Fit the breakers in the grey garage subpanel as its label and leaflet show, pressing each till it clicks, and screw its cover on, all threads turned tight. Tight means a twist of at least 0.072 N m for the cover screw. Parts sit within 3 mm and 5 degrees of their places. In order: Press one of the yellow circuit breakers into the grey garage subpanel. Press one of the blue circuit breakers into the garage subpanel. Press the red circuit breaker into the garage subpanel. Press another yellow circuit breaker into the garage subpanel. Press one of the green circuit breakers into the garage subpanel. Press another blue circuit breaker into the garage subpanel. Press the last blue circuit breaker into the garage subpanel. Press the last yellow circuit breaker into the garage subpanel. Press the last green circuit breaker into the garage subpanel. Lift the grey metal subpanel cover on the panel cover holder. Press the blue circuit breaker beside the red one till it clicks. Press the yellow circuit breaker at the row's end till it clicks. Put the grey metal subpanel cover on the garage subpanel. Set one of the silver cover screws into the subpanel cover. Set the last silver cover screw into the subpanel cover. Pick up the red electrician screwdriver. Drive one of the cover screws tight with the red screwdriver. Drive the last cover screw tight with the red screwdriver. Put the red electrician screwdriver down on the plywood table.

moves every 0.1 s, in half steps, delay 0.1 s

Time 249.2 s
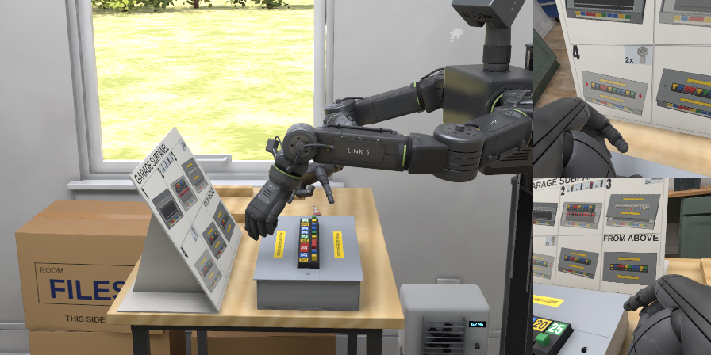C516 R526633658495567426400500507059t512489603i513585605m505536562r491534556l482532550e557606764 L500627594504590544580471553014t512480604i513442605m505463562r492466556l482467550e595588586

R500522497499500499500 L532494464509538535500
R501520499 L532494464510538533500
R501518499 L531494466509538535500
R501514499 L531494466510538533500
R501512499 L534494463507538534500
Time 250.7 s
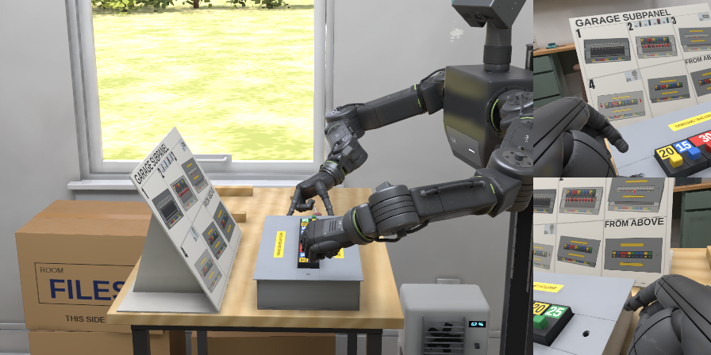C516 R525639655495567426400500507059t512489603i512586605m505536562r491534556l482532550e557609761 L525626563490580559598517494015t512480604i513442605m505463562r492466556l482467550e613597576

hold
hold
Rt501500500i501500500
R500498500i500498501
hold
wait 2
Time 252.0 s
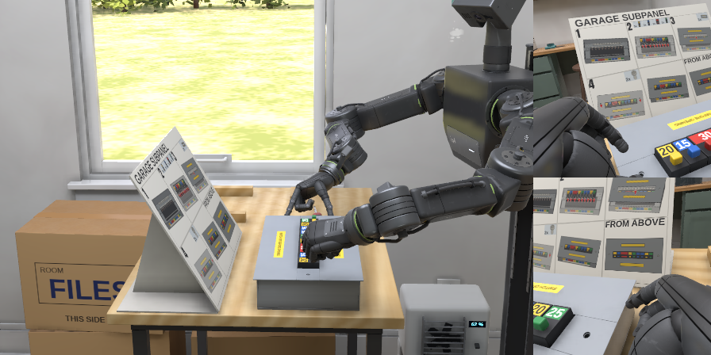C516 R525639655495567426400500507060t512490602i513589604m505536562r491534556l482532550e557609761 L525626563490580559598517493015t512480604i513442605m505463562r492466556l482467550e613596576

Rt503503500
Rt503504501
hold
hold
Rt503502501
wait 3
Rt504502500
Rt504501500
Ri501500500
Ri501500500
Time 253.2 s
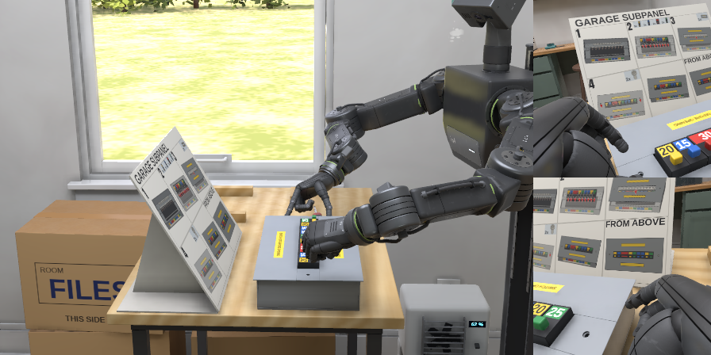C516 R525639655495567426400500506057t513493603i513588604m505536562r491534556l482532550e557609761 L525626563490580559598517493015t512480604i513442605m505463562r492466556l482467550e613596576

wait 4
Ri500502499
hold
hold
hold
Ri500503499
hold
Ri500503499
hold
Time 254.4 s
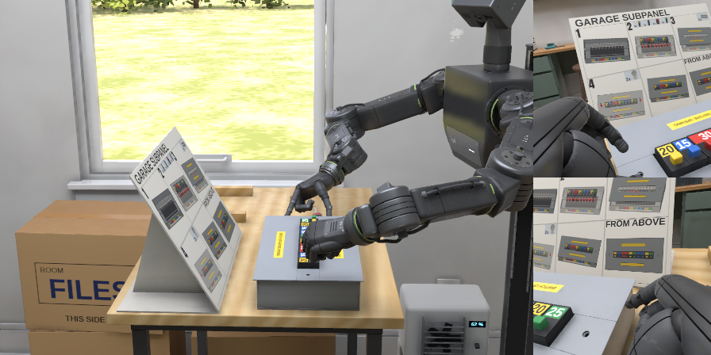C516 R525639654495567426400500506058t513493603i513590603m505536562r491534556l482532550e557609761 L525626563490580559598517493015t512480604i513442605m505463562r492466556l482467550e613596576

hold
Ri500499500
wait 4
Rt504500500
R503494508
R504486522
R505472537
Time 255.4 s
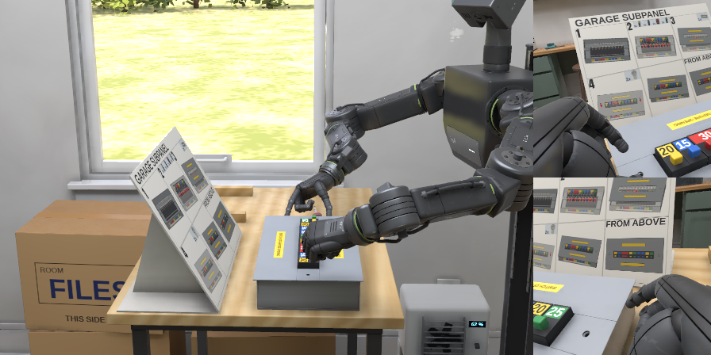C516 R525639655495567426400500506057t513493603i513589603m505536562r491534556l482532550e557609761 L525626563490580559598517493015t512480604i513442605m505463562r492466556l482467550e613596576

R505456548t500499500
R505448548t497497500
R504448544e499466540
R503460532t497498500e499470528
hold
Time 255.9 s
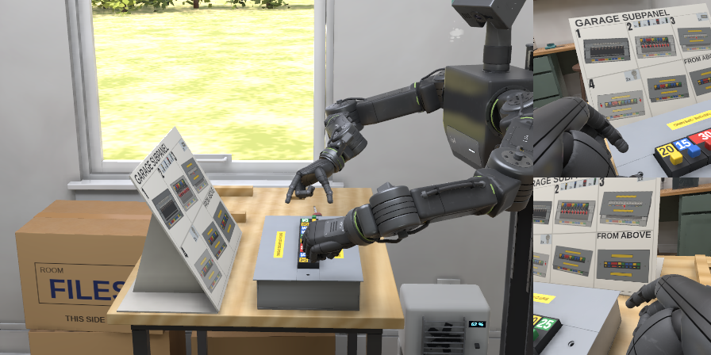C516 R526631663495567426400500507060t514490603i513589603m505536562r491534556l482532550e557604770 L525626563490580559598517493015t512480604i513442605m505463562r492466556l482467550e613596576

R502488510t499499500
hold
hold
hold
hold
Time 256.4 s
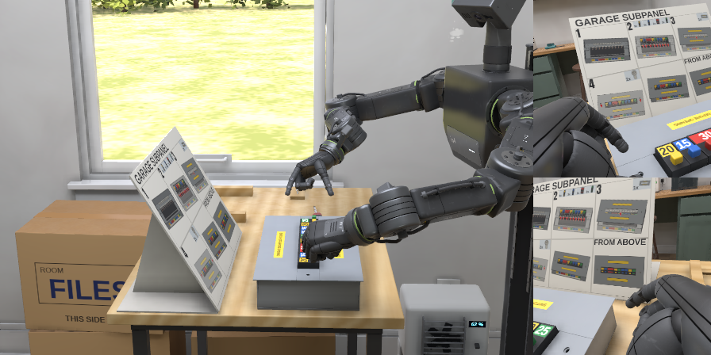C516 R526629664495567426400500507061t513489603i513589603m505536562r491534556l482532550e557603771 L525626563490580559598517493015t512480604i513442605m505463562r492466556l482467550e613596576

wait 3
Rm500500501
Ri502500501m499501510
Ri505500501m499512529
Ri506500501m499531540
Ri505500500m501549532
Rm501539515
Rm501524502
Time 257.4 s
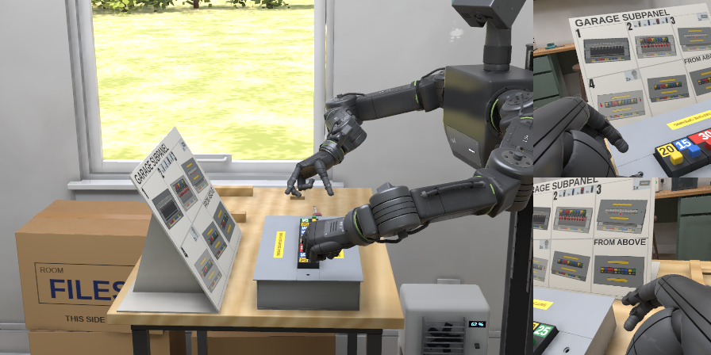C516 R526629664495567426400500507079t513489603i519588604m505572605r491534556l482532550e557603771 L525626563490580559598517493015t512480604i513442605m505463562r492466556l482467550e613596576

Rm500511499
Rm500506500
R501500514503498503500t500505501i501496500m500492500
R500502535507492504500t500511501i501490500m500487500
R499504567516484506500t500513501i500491500
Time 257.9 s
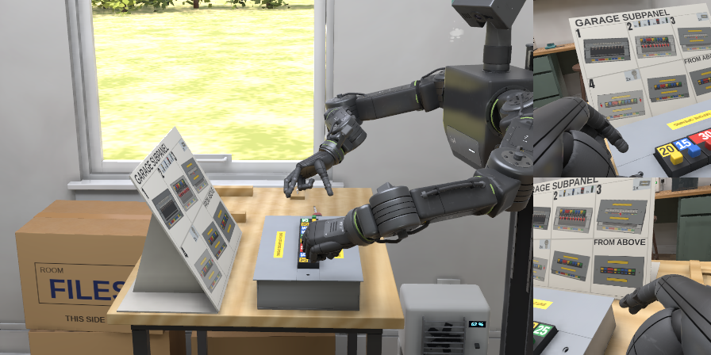C516 R526629666495568427400499506075t513494604i520581607m505581605r491534556l482532550e558602772 L525626563490580559598517493015t512480604i513442605m505463562r492466556l482467550e613596576

R498508595524476509500t500513500m500489500
R497510616532472510500t500512500i500494499m500488500e532446596
R496512626536468511500t500513500i500490499m500488500e539440597
R497512632537466512500t500513500i500490500m500488500e546434595
R497512635537466512500t500511500i500488500m500488500
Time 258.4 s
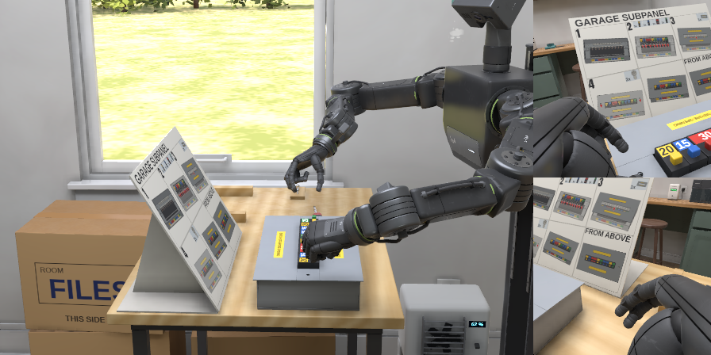C516 R525631685501580440401494489043t513511604i520569605m505565605r491534556l482532550e562596786 L525626563490580559598517493015t512480604i513442605m505463562r492466556l482467550e613597576

R495512636537466512500t500510500i500488500m500495500
R497512635537466512500t500505500i500492500m500495500
R497514635537464512500t500503500i500495500
R498514636537464512500t500500499i500499500m500499500
R497514635539464514500t500506499i500496499m500497499r500500499
